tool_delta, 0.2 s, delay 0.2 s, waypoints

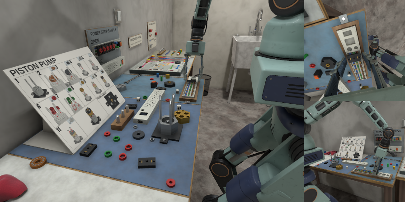R 208 318 938, -11 95 -30, 96 2 -28, 61. Base. Camera 368, -1 44 90, 100 3 0

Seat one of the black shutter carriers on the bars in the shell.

R500500501500500500477 B500500500
